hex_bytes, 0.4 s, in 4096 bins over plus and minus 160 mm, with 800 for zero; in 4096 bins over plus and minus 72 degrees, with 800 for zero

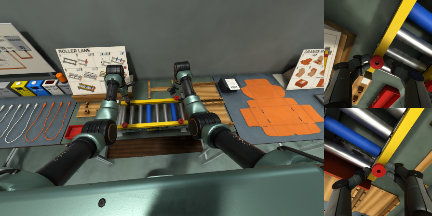R 102 629 506, 0 100 0, -61 0 80, 35, tips 0 -26 145, 12 26 147, -12 26 146. L -233 630 481, 0 100 -1, 48 -1 -88, 34, tips 0 26 145, 12 -25 146, -12 -25 147. Base. Camera 731, 0 83 56, 100 0 0

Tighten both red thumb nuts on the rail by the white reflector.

7ED7FF7FA7FD7FF2C7B968008008008008008008008008008107FE7FA80480A2C6BA6800800800800800800800800800800800800
